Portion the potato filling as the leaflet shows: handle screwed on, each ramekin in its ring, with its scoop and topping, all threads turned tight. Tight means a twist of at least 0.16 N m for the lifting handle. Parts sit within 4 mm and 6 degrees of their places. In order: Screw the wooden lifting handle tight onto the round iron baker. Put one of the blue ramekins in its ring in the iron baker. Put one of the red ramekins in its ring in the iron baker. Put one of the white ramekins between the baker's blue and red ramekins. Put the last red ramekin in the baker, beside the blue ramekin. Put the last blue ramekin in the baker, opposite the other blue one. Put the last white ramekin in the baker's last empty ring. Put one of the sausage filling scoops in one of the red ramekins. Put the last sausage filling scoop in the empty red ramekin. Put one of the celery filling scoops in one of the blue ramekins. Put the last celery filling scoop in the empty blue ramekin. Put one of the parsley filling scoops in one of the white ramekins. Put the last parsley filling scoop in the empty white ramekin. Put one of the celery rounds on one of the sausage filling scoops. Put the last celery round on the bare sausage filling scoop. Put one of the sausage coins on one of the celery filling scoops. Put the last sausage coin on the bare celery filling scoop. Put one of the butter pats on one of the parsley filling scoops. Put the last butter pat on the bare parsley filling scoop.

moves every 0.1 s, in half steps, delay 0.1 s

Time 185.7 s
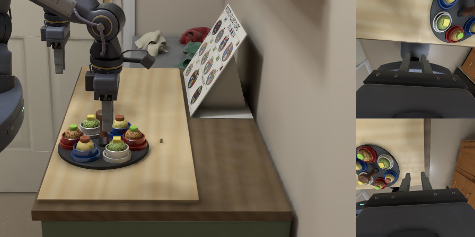C523 R466627535500600500503500400028e396535545 L424627628500600500502500400028e385528683

hold
hold
hold
hold
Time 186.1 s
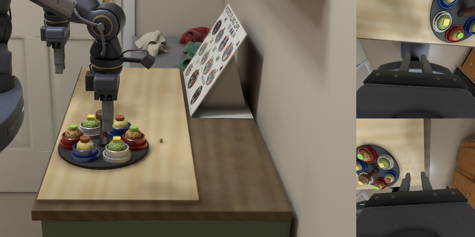C523 R466627536500600500503500400028e396535545 L424627628500600500502500400028e385528683

hold
hold
hold
hold
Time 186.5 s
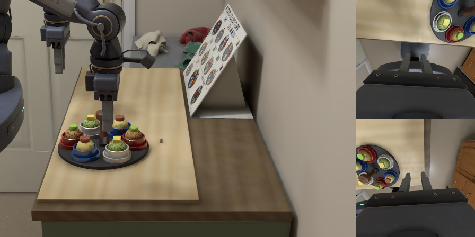C523 R466627536500600500503500400028e396535545 L424627628500600500502500400028e385528683

done
